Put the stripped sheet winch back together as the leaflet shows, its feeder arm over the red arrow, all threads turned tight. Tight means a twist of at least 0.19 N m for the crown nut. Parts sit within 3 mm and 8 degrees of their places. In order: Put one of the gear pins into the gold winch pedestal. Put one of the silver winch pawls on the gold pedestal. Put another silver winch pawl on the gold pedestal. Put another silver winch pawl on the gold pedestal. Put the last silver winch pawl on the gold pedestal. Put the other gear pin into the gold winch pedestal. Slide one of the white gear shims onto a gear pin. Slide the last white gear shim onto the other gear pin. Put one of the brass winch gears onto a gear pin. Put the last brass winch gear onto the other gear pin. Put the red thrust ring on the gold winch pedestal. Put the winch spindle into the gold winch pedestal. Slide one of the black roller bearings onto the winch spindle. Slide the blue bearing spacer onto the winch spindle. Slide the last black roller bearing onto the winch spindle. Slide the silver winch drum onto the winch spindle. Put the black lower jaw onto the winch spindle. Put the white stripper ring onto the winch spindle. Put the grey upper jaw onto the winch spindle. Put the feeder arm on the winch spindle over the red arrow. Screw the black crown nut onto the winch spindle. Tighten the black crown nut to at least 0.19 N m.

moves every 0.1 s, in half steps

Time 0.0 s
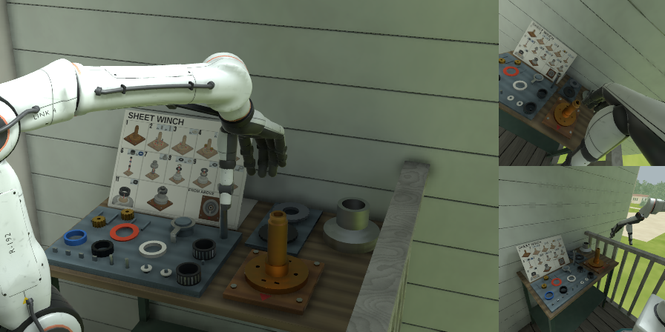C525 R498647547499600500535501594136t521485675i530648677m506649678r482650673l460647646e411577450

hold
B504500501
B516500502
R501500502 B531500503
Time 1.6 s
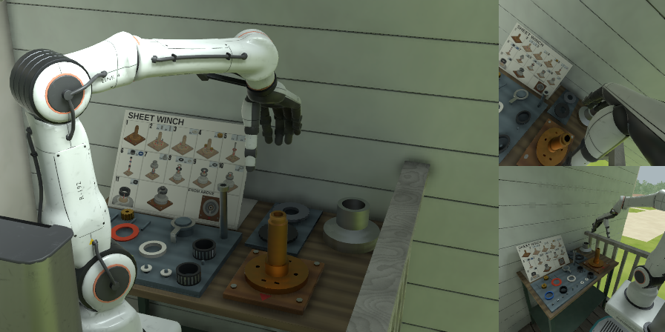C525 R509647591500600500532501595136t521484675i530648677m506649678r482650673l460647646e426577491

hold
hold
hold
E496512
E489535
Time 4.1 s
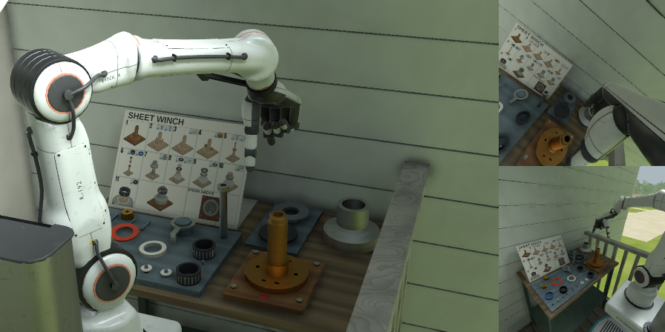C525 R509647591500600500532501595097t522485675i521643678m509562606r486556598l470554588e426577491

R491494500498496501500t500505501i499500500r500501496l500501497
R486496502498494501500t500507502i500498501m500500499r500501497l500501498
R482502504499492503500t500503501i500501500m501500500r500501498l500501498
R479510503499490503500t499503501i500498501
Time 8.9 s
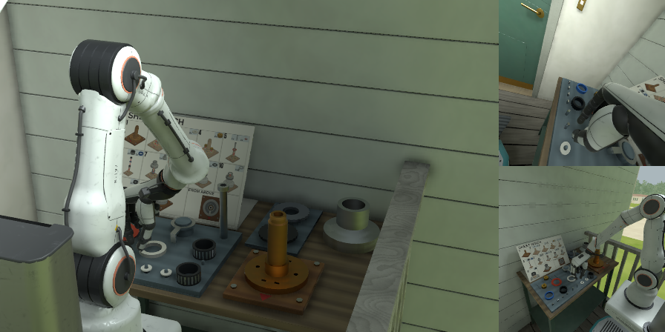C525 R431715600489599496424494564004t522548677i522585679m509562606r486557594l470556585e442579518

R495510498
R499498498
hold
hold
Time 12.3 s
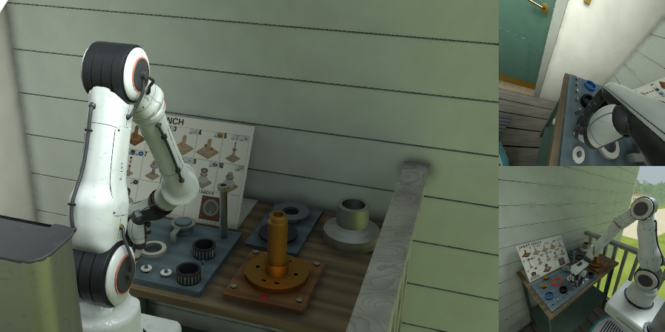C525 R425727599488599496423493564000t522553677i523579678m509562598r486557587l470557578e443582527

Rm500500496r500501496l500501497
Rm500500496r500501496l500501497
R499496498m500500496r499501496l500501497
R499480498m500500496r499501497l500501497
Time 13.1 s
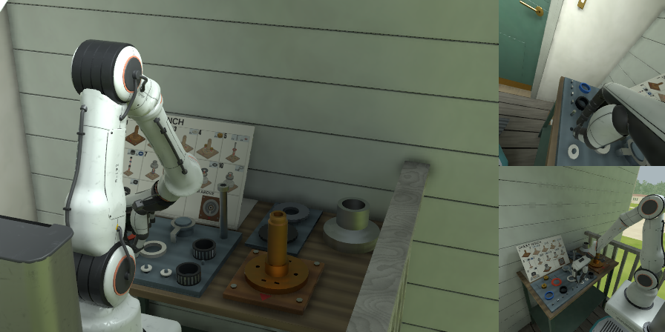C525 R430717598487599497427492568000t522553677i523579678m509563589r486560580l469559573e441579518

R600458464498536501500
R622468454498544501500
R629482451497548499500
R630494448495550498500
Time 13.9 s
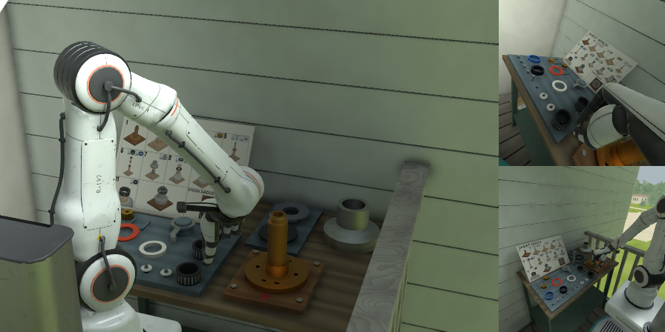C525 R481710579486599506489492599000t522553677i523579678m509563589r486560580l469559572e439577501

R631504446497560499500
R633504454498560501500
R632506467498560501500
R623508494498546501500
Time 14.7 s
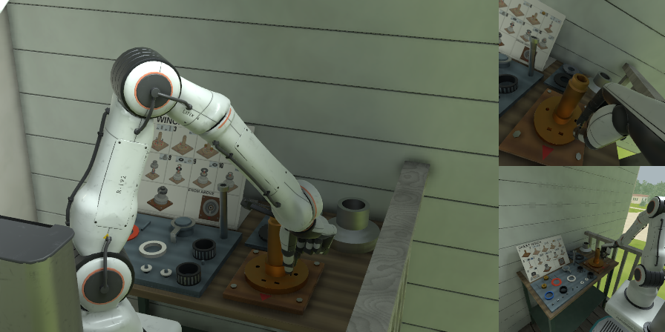C525 R529715580488599512542495590000t522553677i523579678m509563589r486560580l469559572e461582510

R517528556494482487500
R505518529498488490500
R501504511
hold
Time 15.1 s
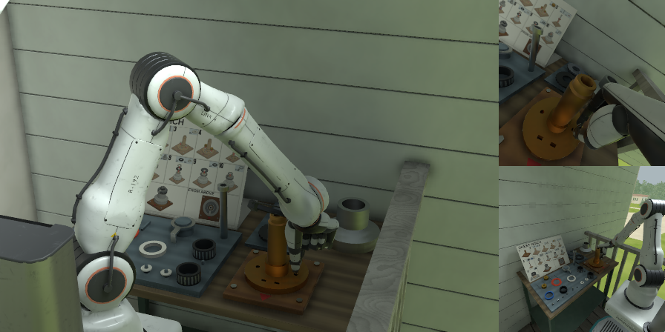C525 R532719588492599507534495594000t522553677i523579678m509563589r486560580l469559572e466584515

hold
hold
hold
hold
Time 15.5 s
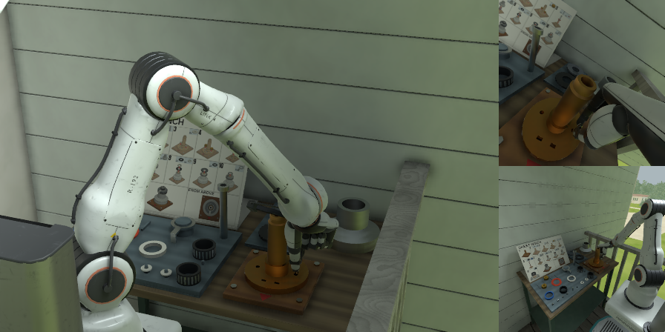C525 R532719588493599508534495594000t522553677i523579678m509563589r486560580l469559572e466584515

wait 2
R498500501
R496502502497500499500
R495504503
R496504502
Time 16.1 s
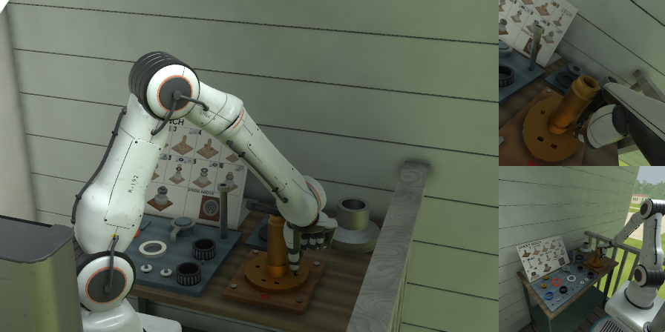C525 R531720588493600507534496594000t522553677i523579678m509563589r486560580l469559572e466584515

R499504498
R499502498
R499504498
R497508499
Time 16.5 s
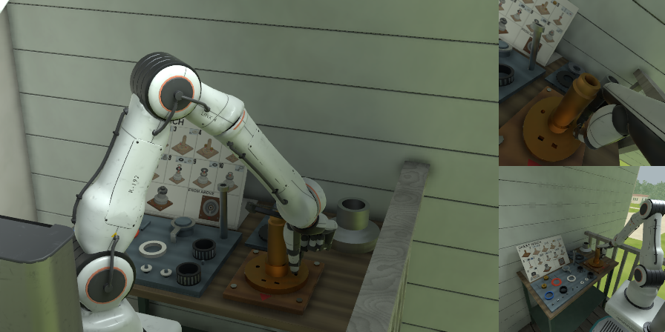C525 R531721588494600507534496594000t522553677i523579678m509563589r486560580l469559572e466585515

R499510498
R500508500
R500506500
hold
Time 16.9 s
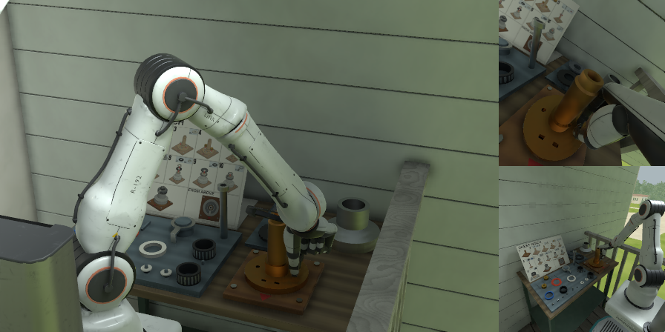C525 R532723588493600507534496594000t522553677i523579678m509563589r486560580l469559572e468585516

hold
hold
Rt501505499i501495499
R497500499t501500500i500499500
Rt500499500i500501500
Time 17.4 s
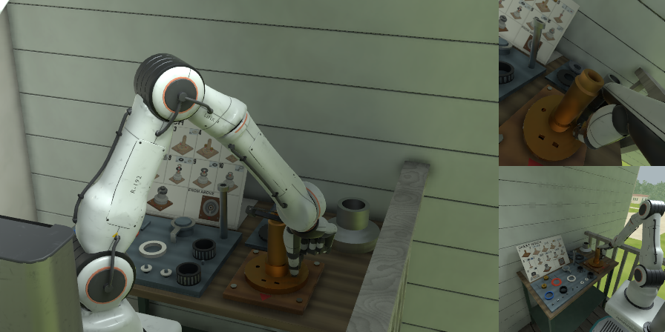C525 R531723588493600507534496594000t522553677i523579679m509563589r486560580l469559572e468585516

Rt500498500i500501500
Rt500498500i500502500
Rt500498500i500503500
Rt500497500i499504500
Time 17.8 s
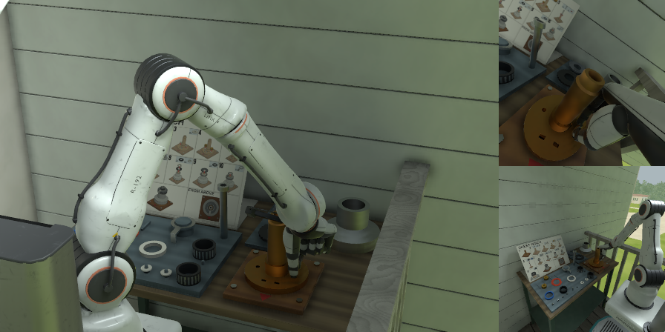C525 R531723588493600507534496594002t522549677i523581679m509563589r486560580l469559572e468585516

Rt500499500m500499506r500500504l501498503
Rr500498505l500498504
R499490498m500497507r500496506l501497508
R499468498m500500508r500498508l500499505
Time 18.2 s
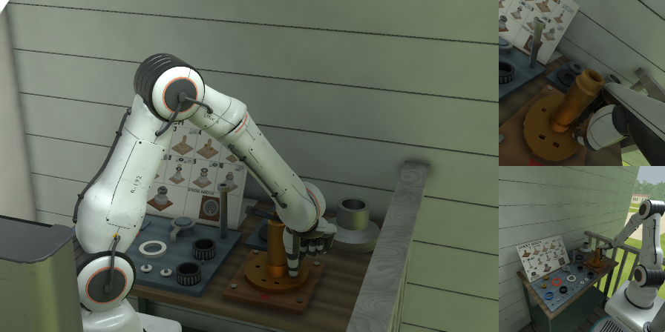C525 R531723588493600507534496594003t522548677i522585679m509561595r486558585l469557577e467585516

R501438497501500497500m500500507
R505410496504500494500m500501506r500501505l501500502
R504390494507498490500r500500503l501500502
R498374492509496487500m500500503l501500502
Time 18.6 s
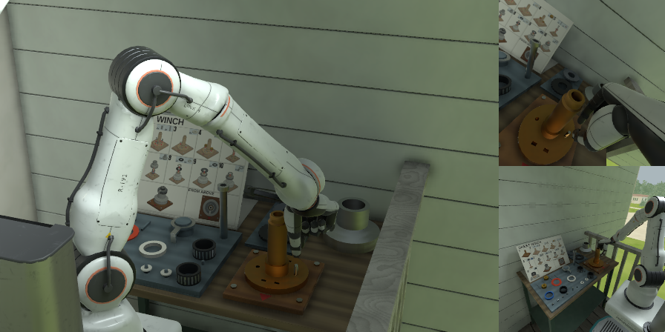C525 R532708588497600509534492594003t522548677i522585679m509561603r486557592l469556581e456580509

R487378495509492487500r500500501l500500502
R471394498508488488500r500500501
R452418505505484491500l500499502
R431448512500478496500l501499501
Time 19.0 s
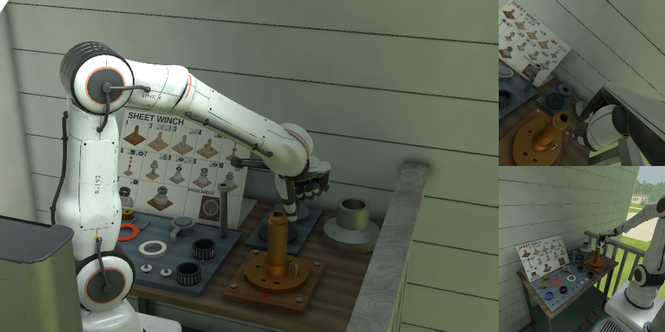C525 R529684587507598516526483595003t522548677i522585679m509561605r486557594l469556584e439577500

R410474520497470499500
R388500525495462503500
R375520530492458506500
R371530531489458510500
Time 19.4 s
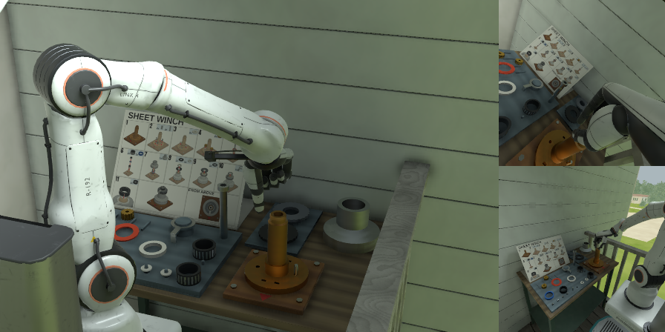C525 R505680592504599514500486599003t522548677i522585679m509561605r486557594l470555584e432576496

R373536530489456510500
R377538529490456511500
R372542529490456511500
R374544528491456509500
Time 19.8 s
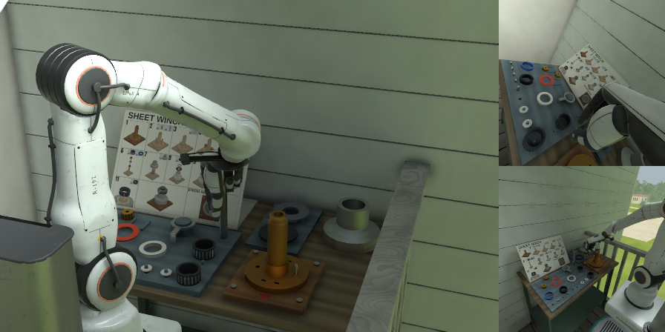C525 R477689598496600505469494595003t522548677i522585679m509561605r486557594l470555584e434576498

R376544527491456509500
R373544526491454509500
R373544526493454508500
R372544524494454507500
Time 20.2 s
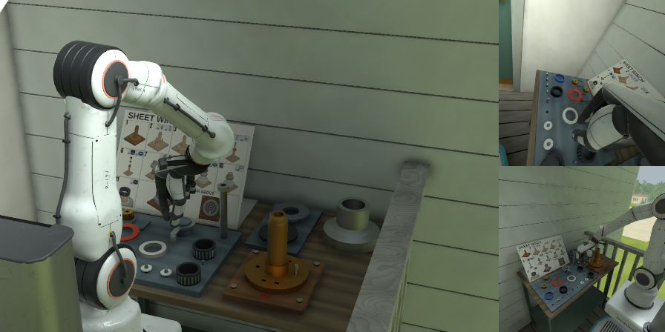C525 R450698603492600495440500580003t522548677i522585679m509561605r486557594l470555584e439577507

R374544523496454506500
R371548522498454505500
R377550520500456504500
R382552517501460502500
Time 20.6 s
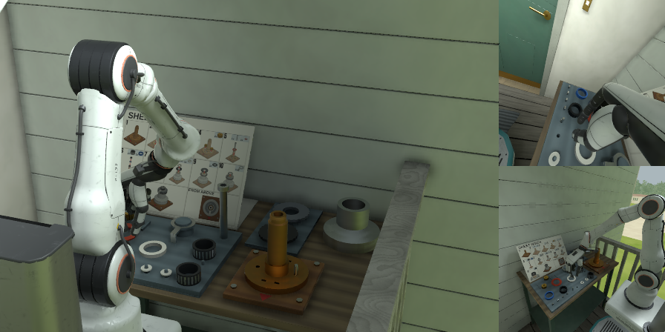C525 R424708607494599489416501555003t522548677i522585679m509561605r486557594l470555584e439580522

R396552513504464503500
R425546509504474503500
R456536505504484503500
R481518502
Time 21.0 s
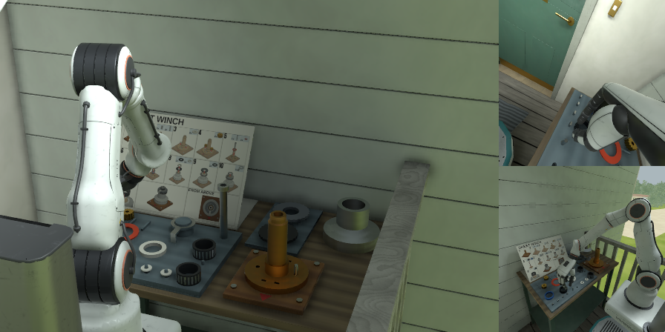C525 R408717609497599488407502538003t522548677i522585679m509561605r486557594l470555584e436584534

hold
hold
hold
hold
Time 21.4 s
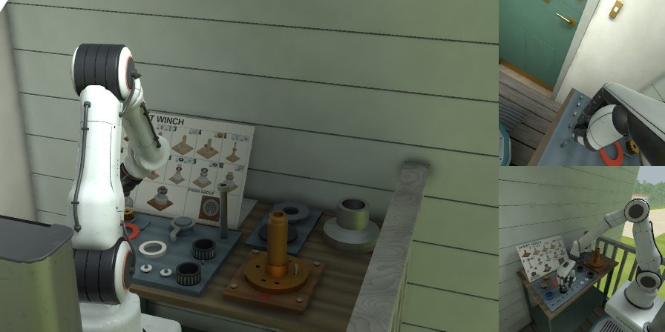C525 R406719610496599489407501536003t522548677i522585679m509561605r486557594l470555584e436584534

hold
hold
R489514492501500502500
R481530487503500501500
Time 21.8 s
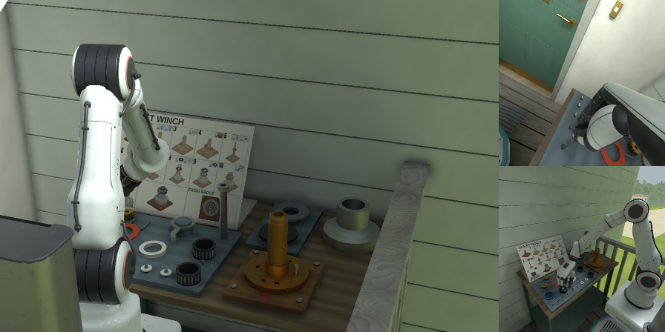C525 R405721609496599489407500536003t522548677i522585679m509561605r486557594l470555584e436585535

R480540485
R489534490t500504500i501495500
R495522494t500506500i501493500
R498508496501500502500t500506500i501493500
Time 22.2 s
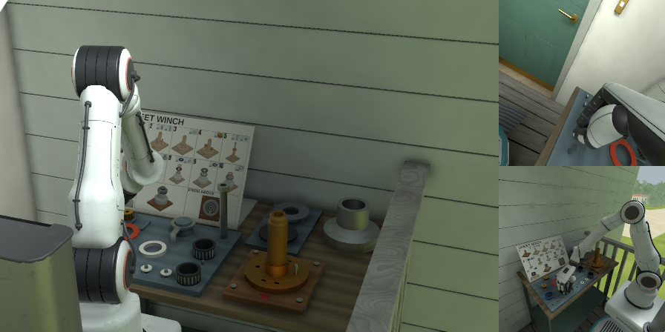C525 R402727607496599490407500536000t522551678i523581679m509561605r486557594l470555584e435586538

Rt500503499i501496499
Rt500507497i501493497m500500498r500500498l500500499
Rt501511496i501490496m500499495r500500496l501500496
Rt501512496i501490496r500500496
